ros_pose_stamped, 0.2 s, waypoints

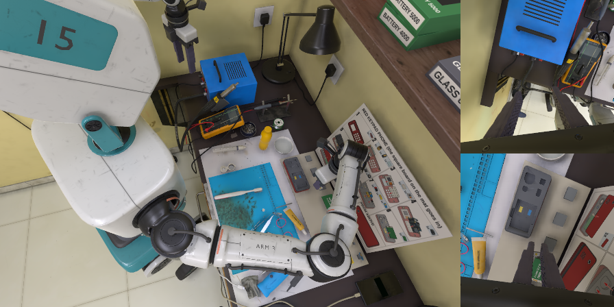R 533 -367 62, 0 0 -100, 97 -23 0, 13. L 423 259 250, 0 0 -100, 0 -100 0, 60. Base. Camera 82 -364 898, 31 33 -89, 75 -66 2
right_pose: {position: {x: 0.5334, y: -0.3673, z: 0.0620}, orientation: {x: -0.784, y: -0.620, z: -0.002, w: 0.001}}
right_gripper: {position: 0.0133}
left_pose: {position: {x: 0.4233, y: 0.2587, z: 0.2501}, orientation: {x: 1.000, y: -0.001, z: 0.000, w: 0.000}}
left_gripper: {position: 0.0601}
base: {forward: 0.0000, left: 0.0000, turn_left: 0.000}

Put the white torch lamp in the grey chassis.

right_pose: {position: {x: 0.5348, y: -0.3142, z: 0.0633}, orientation: {x: -0.553, y: -0.833, z: -0.004, w: 0.008}}
right_gripper: {position: 0.0102}
left_pose: {position: {x: 0.4225, y: 0.2595, z: 0.2504}, orientation: {x: 1.000, y: 0.001, z: 0.006, w: -0.003}}
base: {forward: -0.0003, left: 0.0000, turn_left: 0.000}
